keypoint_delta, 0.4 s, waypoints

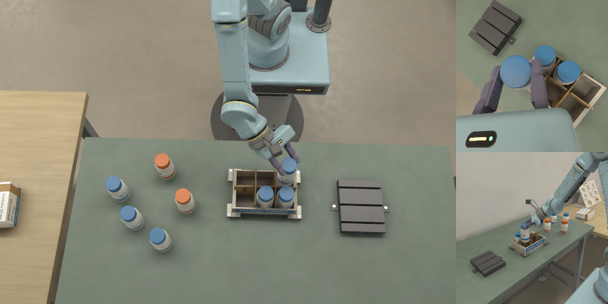R 119 1026 388, 56 56 -61, -73 0 -68, 39. Camera 1194, -2 92 39, 100 2 0

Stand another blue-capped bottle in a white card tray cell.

R500536501493500493507501506
